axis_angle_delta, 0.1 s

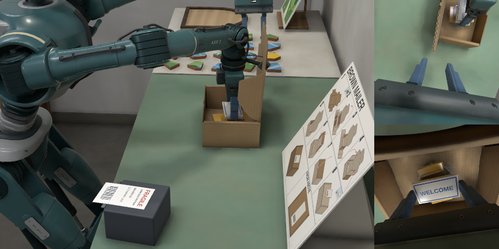R 539 22 63, 0 0 -100, 14 -99 0, 89. L 596 223 194, 6 -34 -94, -100 -2 -5, 40. Base. Camera 564 -1488 814, -9 88 -47, 100 9 -1

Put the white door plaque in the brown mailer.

right position: 0.0 0.0 -1.6; gripper: 10.2
left position: 0.0 0.0 0.0
base: 0.0 0.0 0.0
